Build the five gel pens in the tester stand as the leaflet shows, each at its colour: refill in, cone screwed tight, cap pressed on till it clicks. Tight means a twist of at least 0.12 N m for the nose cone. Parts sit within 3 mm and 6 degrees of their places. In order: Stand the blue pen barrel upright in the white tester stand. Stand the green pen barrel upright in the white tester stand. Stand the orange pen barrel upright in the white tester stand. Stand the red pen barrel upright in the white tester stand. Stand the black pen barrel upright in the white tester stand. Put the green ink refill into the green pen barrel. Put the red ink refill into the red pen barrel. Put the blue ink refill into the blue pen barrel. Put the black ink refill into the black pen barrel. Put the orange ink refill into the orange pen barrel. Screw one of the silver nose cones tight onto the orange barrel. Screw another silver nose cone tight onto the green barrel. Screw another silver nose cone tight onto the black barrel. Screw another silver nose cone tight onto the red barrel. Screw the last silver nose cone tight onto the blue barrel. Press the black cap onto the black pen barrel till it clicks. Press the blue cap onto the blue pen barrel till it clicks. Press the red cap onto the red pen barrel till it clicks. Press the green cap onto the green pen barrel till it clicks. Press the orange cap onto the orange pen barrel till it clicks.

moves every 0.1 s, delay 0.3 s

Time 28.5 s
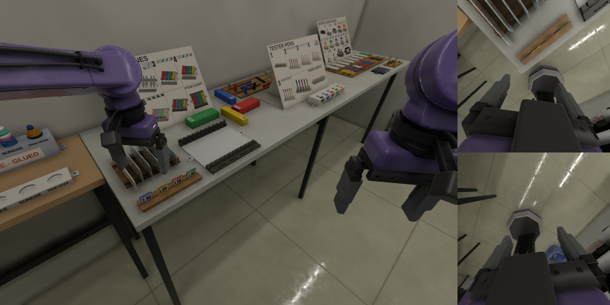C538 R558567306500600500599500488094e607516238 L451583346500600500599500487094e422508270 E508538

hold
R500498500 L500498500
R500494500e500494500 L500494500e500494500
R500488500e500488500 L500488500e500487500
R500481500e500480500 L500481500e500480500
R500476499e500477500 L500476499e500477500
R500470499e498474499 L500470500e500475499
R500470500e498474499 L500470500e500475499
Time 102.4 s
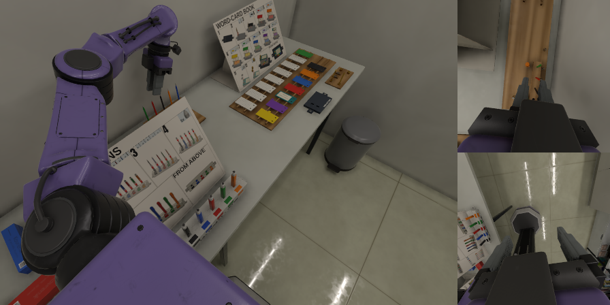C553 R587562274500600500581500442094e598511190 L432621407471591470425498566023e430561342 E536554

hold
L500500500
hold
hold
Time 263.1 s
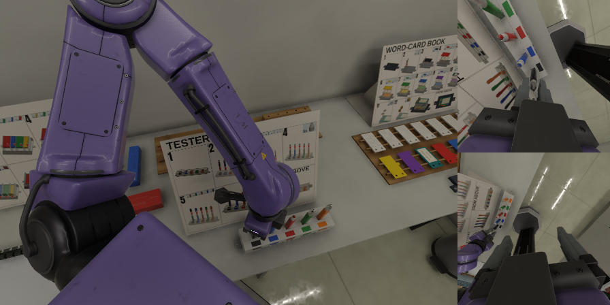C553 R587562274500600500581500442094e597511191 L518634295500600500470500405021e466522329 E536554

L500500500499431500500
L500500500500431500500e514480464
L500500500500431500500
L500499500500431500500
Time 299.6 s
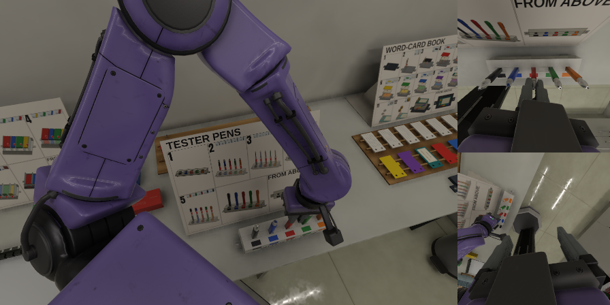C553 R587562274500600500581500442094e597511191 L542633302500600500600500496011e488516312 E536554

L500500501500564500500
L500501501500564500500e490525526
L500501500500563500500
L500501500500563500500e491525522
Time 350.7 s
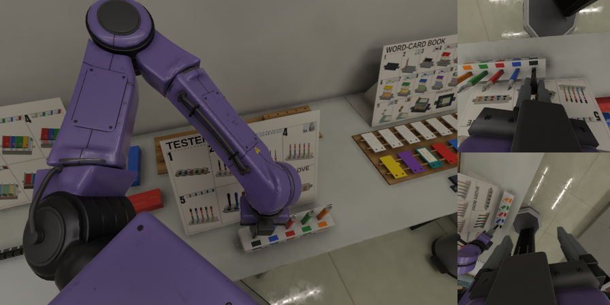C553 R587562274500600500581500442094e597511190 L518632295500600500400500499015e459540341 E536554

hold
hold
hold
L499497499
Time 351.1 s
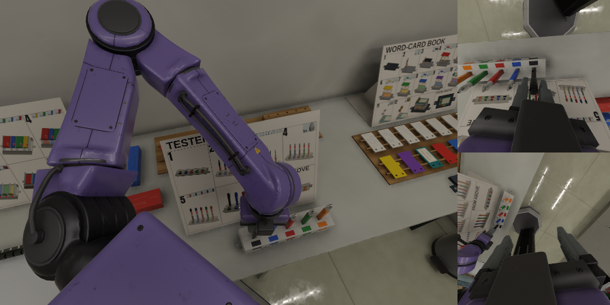C553 R587562274500600500581500442094e597511191 L518632295500600501400500499032e459540341 E536554

L499484499
L500469503
L502455517e470485494
L502449531e461490494
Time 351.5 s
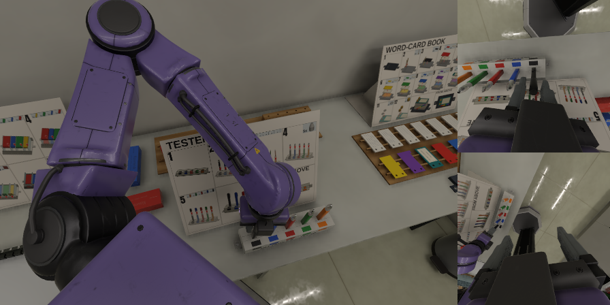C553 R587562274500600500581500442094e597511191 L518632295500600500400500499032e459540341 E536554

L499445544e455495493
L495445551
L489446554
L483449555
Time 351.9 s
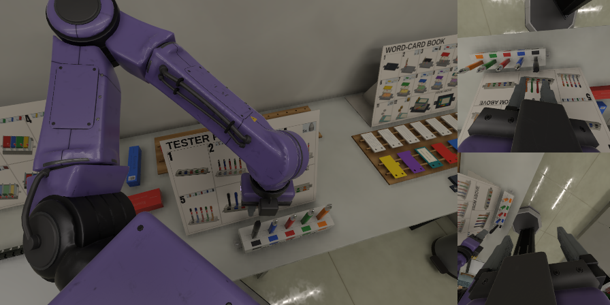C553 R587562274500600500581500442094e597511191 L518616302500600501400500499032e449535339 E536554

L476453556
L469459557
L460468557e462519492
L453479556500500501500
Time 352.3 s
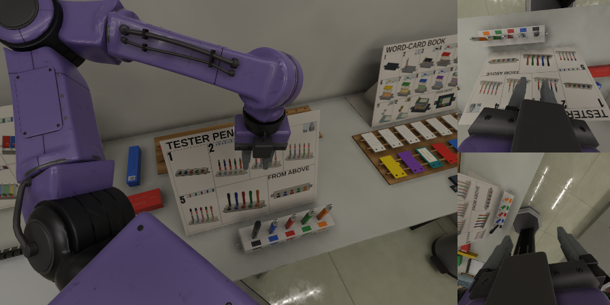C553 R587562274500600500581500442094e597511191 L514596322501600500400501499032e433535335 E536554

L446494552
L442509547
L440525539
L441538531
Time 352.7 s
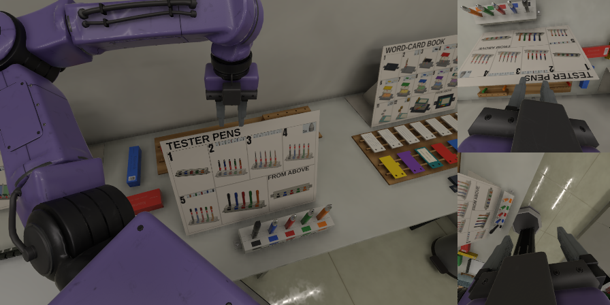C553 R587562274500600500581500442094e597511191 L499586342501600500400501499032e418541332 E536554

L445549523
L449557516
L454562510
L458566505
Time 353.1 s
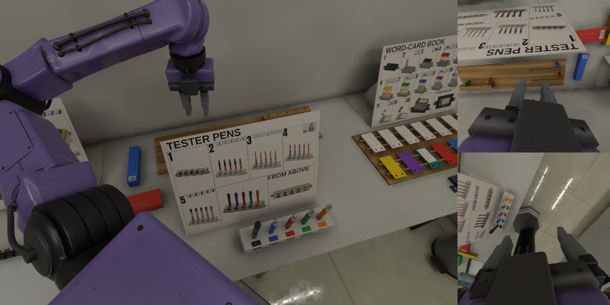C553 R587562274500600500581500442094e597511191 L478595355501600500400501499032e404558326 E536554

L462567501
L465567498
L470563496
L476557495
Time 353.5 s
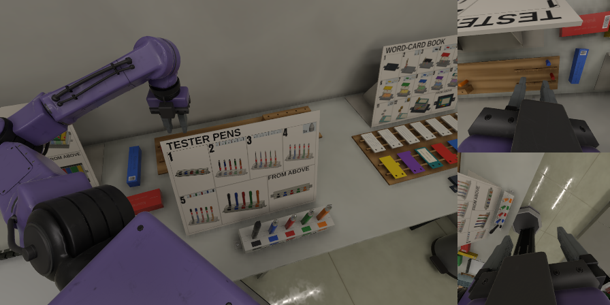C553 R587562274500600500581500442094e597511190 L462617359501600500400501499032e394578315 E536554

L483547496
L489537497e501521482
L494522498
L497510499
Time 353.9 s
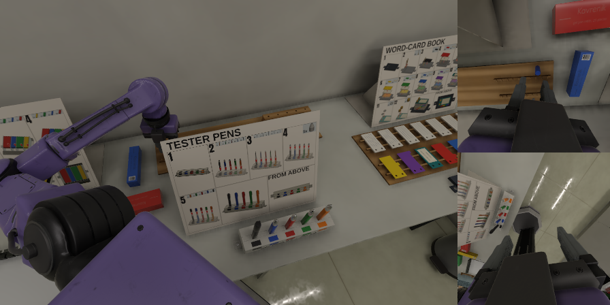C553 R587562274500600500581500442094e598511191 L452639358500600500400500499032e391593302 E536554

hold
hold
hold
L501508501
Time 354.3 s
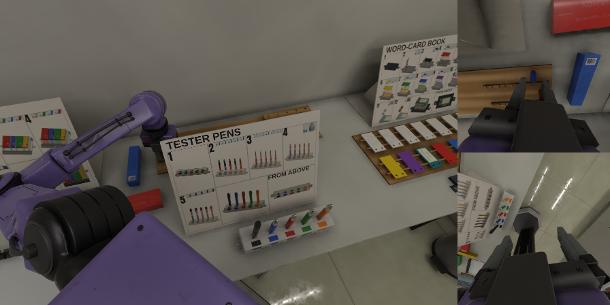C553 R587562274500600500581500442094e597511191 L449647357500600500400500499032e391598297 E536554

L502517501
L502523501
L501523500e504509497
L500518500e504509496
L500512500
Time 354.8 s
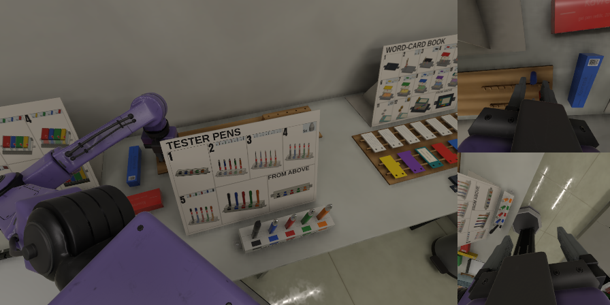C553 R587562274500600500581500442094e597511191 L450649358500600500400500499032e392598297 E536554

hold
L500502500
hold
hold
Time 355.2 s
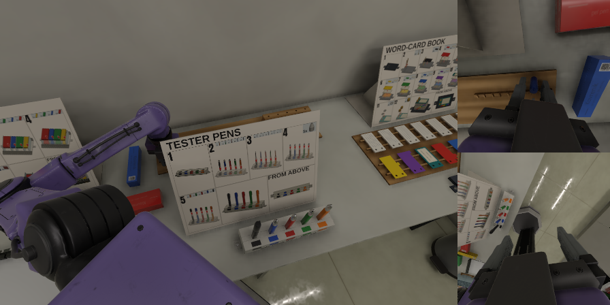C553 R587562274500600500581500442094e597511191 L450657358500600500400500499032e393601296 E536554

hold
L500500500500499500468
hold
hold
hold
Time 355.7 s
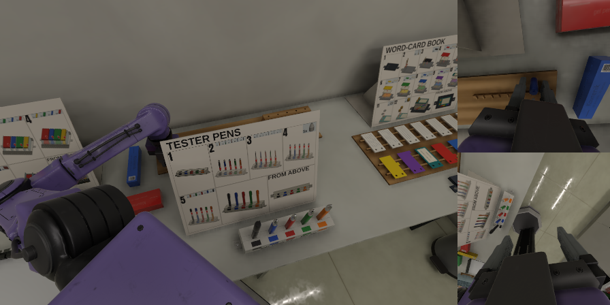C553 R587562274500600500581500442094e597511191 L450657358500600500400500499032e393602296 E536554

L501492500
L501478500500501500500
L506461502500502500500e497484513
L514448504499504500500e498476523
L522439506499507500500e501468533
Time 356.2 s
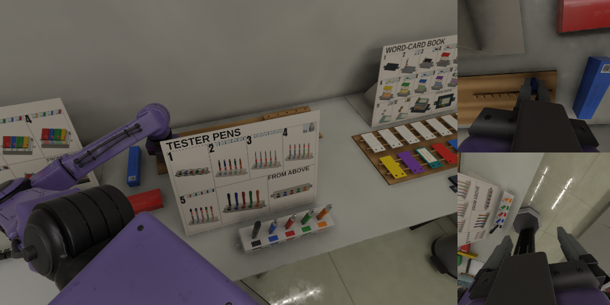C553 R587562274500600500581500442094e597511191 L450657358500600500400500498015e393601296 E536554

L527434506499508500500e503459538
L531433505500509500500e507455539
L534433503500510500500e513452540
L536434500500511500500
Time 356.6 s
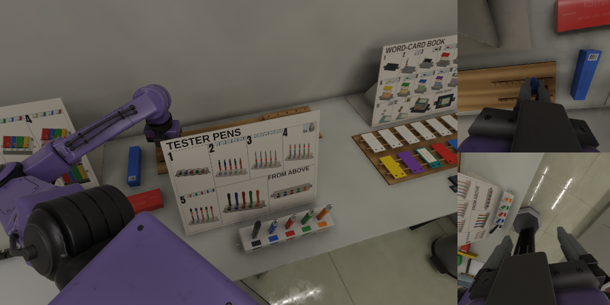C553 R587562274500600500581500442094e597511191 L454640359500600500400500503015e392594303 E536554

L539436497499511500500
L543439494499511499500
L547442491499511499500
L551448486500511499500
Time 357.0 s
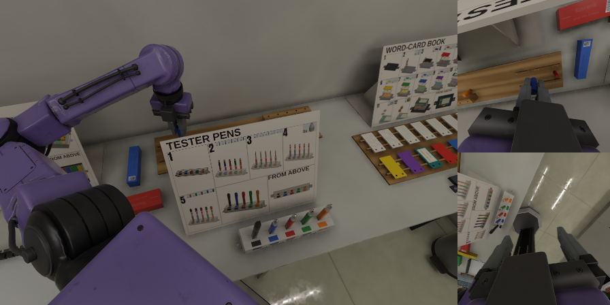C553 R587562274500600500581500442094e597511191 L466615360500600500401500515015e396576317 E536554

L555454480500512500500
L558464473500512500500
L560474466500512499500
L560488460500512499500e544466510
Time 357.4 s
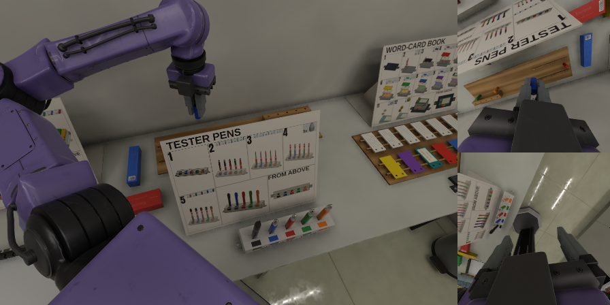C553 R587562274500600500581500442094e597511190 L482594357500600500404500529015e406554327 E536554

L557501455500512498500
L552515451499511499500
L546525449499511499500
L540534448499511499500
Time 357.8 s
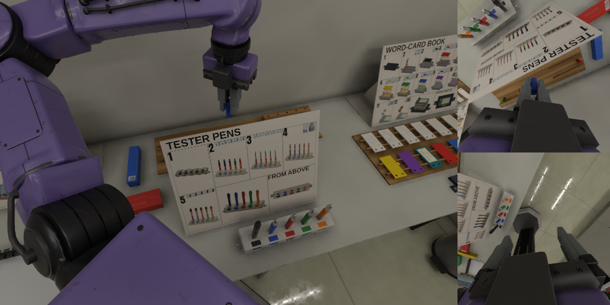C553 R587562274500600500581500442094e597511191 L503584346499600500410499543015e422536331 E536554

L534540447500511498500e541499509
L526545447500510498500e540504509
L520547449500510498500e539507508
L514547453499509499500
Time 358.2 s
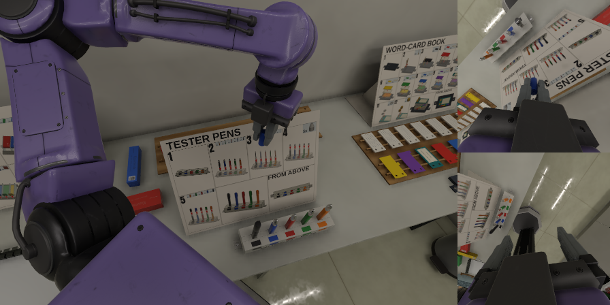C553 R587562274500600500581500442094e597511191 L521591328499600500417499555015e438530334 E536554

L509544458499507499500
L504538466499505499500
L501533475499504499500
L500524485
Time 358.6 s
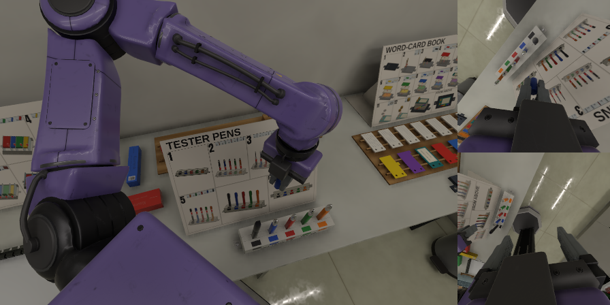C553 R587562274500600500581500442094e597511191 L529608310499600500424499565015e453531337 E536554

L500513493
hold
hold
hold
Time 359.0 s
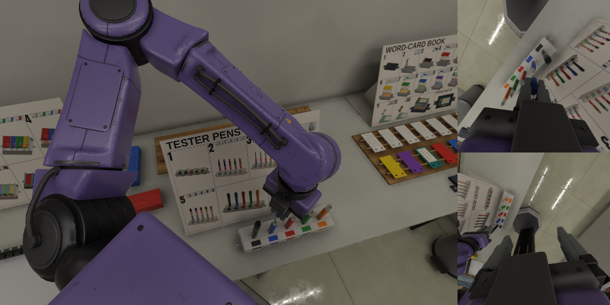C553 R587562274500600500581500442094e597511191 L530620299500600500428500570015e463534338 E536554

L499501500
L499503499501500500500
L499506499
L499507499
L499507500
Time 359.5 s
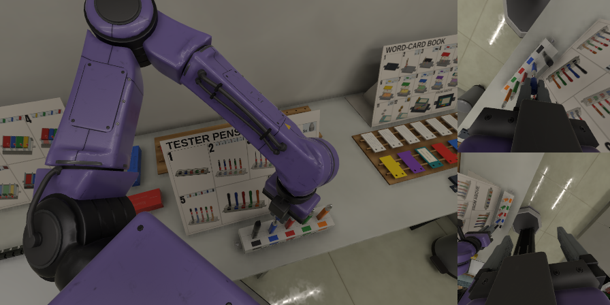C553 R587562274500600500581500442094e597511191 L530622299500600500428501570015e463534338 E536554

L499506500e502506503
L500506500
L500506500
L500506500
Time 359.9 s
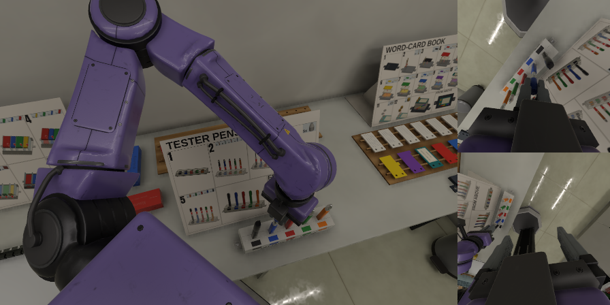C553 R587562274500600500581500442094e597511191 L530624299500600500428500570015e464535338 E536554

L500506500
L500506500
L500506500
L500507500
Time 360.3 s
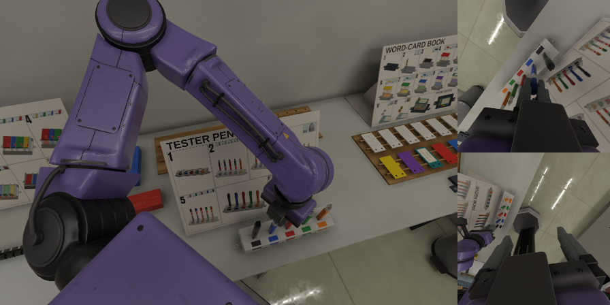C553 R587562274500600500581500442094e597511191 L530627299500600500428500570015e465537339 E536554

L500507500
L500506500
L500506500
L500506500
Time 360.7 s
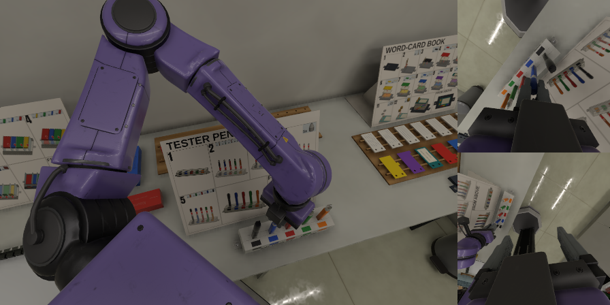C553 R587562274500600500581500442094e597511191 L530629299500600500428500570015e466538339 E536554

L500506500
L500506500
L500507500
L500507500
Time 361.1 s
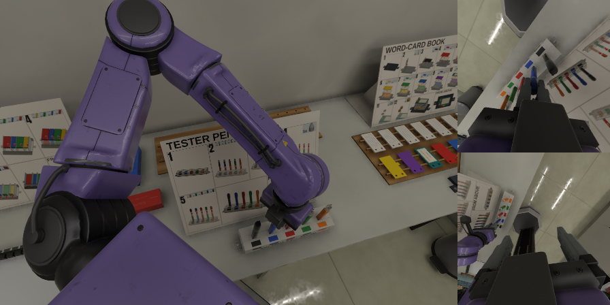C553 R587562274500600500581500442094e597511191 L530631299500600500428500570015e467539339 E536554

L499507500
L499508500
hold
L501500501500500500500
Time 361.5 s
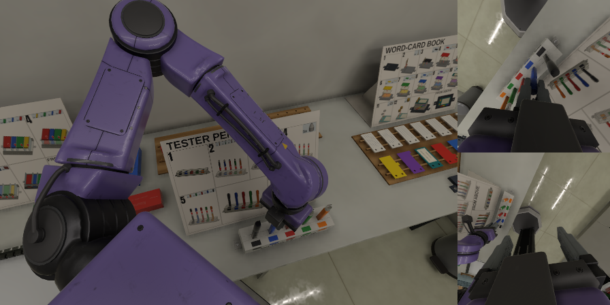C553 R587562274500600500581500442094e597511191 L530633299500600500428500570015e468540340 E536554

L500500501
hold
hold
hold
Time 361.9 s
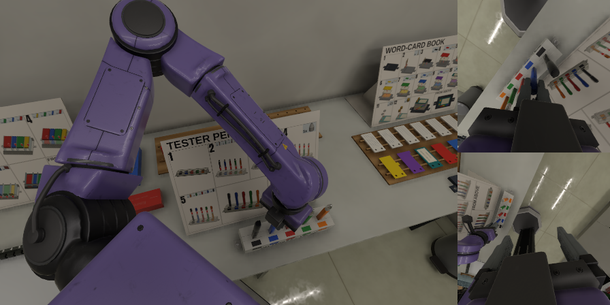C553 R587562274500600500581500442094e598511191 L530633299500600501428500570015e468539340 E536554

hold
L500501500500500500517
hold
hold
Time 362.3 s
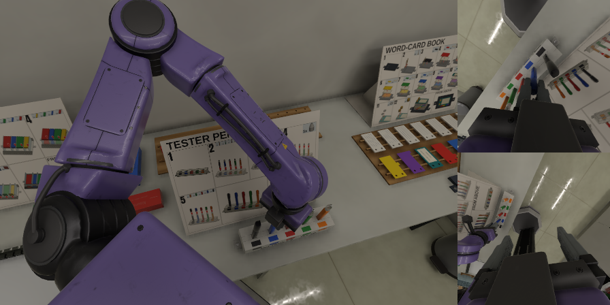C553 R587562274500600500581500442094e597511191 L530633299500600501428500570015e468539340 E536554

hold
hold
L500490500
L500476500
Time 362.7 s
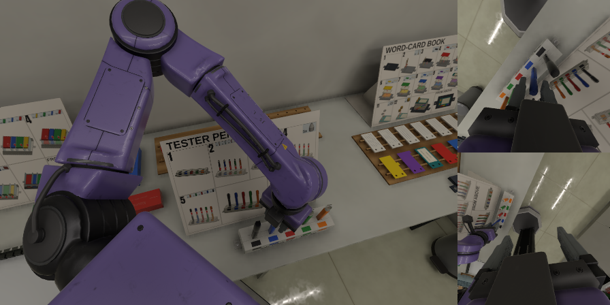C553 R587562274500600500581500442094e597511191 L530633299500600500428500570032e468539339 E536554

L498466504506497504500
L494464509516492509500
L490466517525487513500
L487467524531483513500e527452453
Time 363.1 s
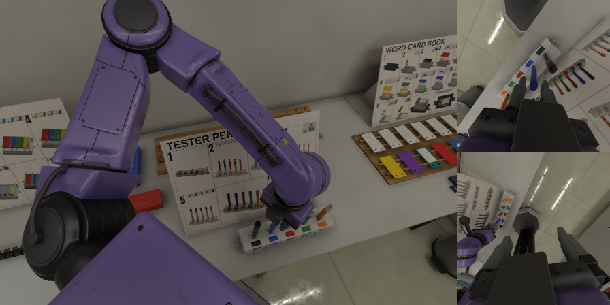C553 R587562274500600500581500442094e597511190 L530628299500600501428500569032e467537339 E536554

L484467531533480511500
L479465537533478509500
L475462543532475506500
L471459546531473503500
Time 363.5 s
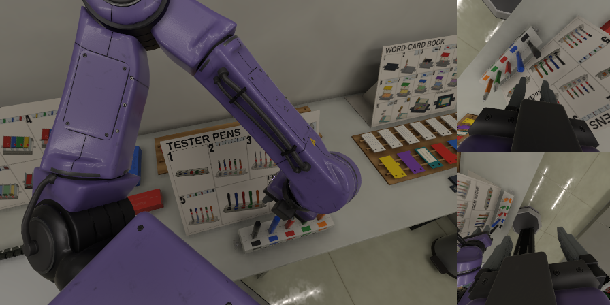C553 R587562274500600500581500442094e597511191 L526616306484594529420470552032e472522327 E536554

L468456549529471500500e489474461
L465455551526469497500e483479469
L461457553521466494500e474487487
L457462553516464492500e469493499
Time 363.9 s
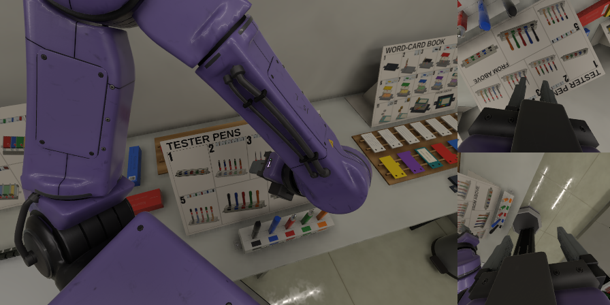C553 R587562274500600500581500442094e597511191 L517602321464576555413452509032e475508309 E536554

L454473550510463490500e466498507
L452486547504463487500e465501511
L452503540499463485500e466505516
L453518532496463484500e466510522
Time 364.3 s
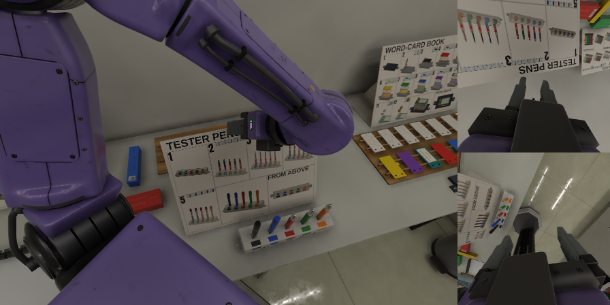C553 R587562274500600500581500442094e597511191 L503587339446566552416462461032e466503303 E536554

L455533524494464484500
L458543519493464483500
L462550514493464483500
L465552511493464483500e462528526
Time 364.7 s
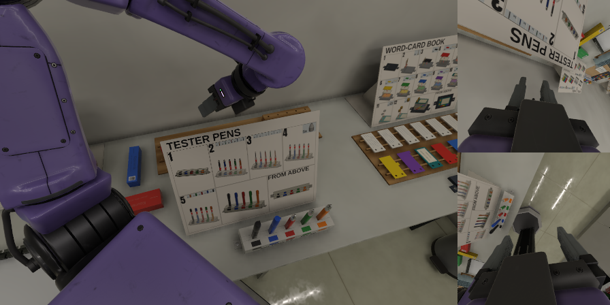C553 R587562274500600500581500442094e597511191 L486589353442578524437475427032e453504309 E536554

L467554510494465483500e463528522
L468554511496465482500e462529518
L467552513498464483500e461529513
L466549516501463485500e459531508
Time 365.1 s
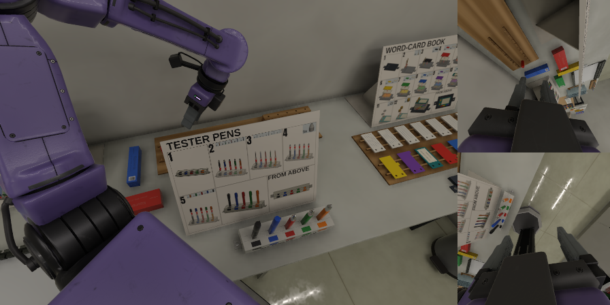C553 R587562274500600500581500442094e597511190 L472607358457590492471478407032e440512318 E536554

L462546521505464487500e461528502
L459543524509465490500e473518498
L460538523514468493500e489502495
L464533520518474496500e505491496
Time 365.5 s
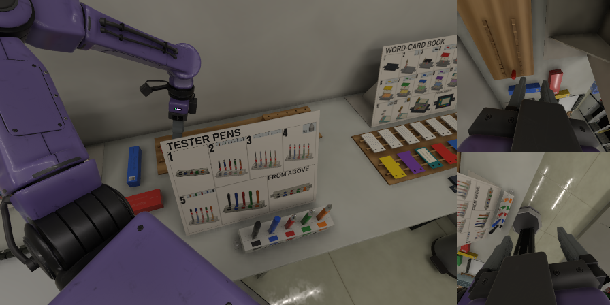C553 R587562274500600500581500442094e597511190 L460626363484596476511478403032e426523324 E536554

L473529515518482499500e514488500
L484527509513490500500e519493506
L493520504508496500500e516497507
hold
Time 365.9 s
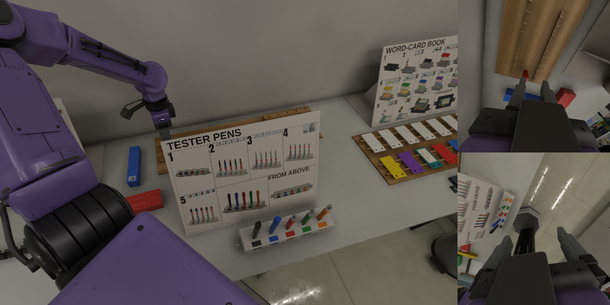C553 R587562274500600500581500442094e598511190 L446641371500599490546491412032e420527323 E536554

hold
L500500500
hold
hold
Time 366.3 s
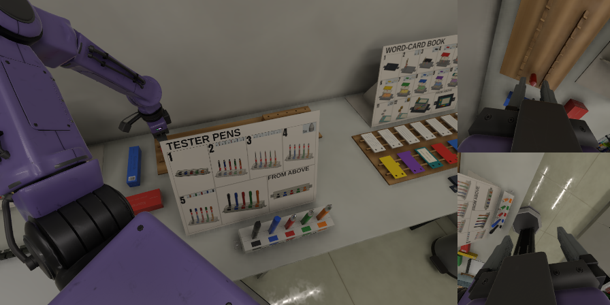C553 R587562274500600500581500442094e597511190 L443647373500600499551499414032e425525325 E536554

L500505499
L500513498
L499520498501500501500
L499523499
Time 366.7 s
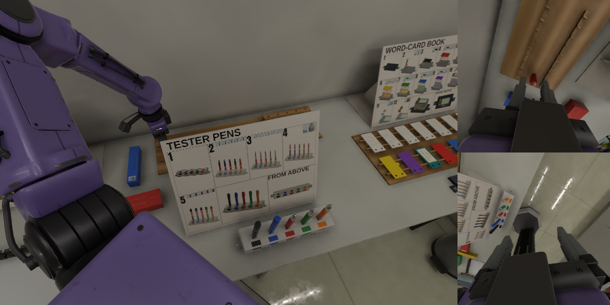C553 R587562274500600500581500442094e597511191 L443647373500600500551500414032e425525325 E536554

L500520500
L501514500
L500508500
hold
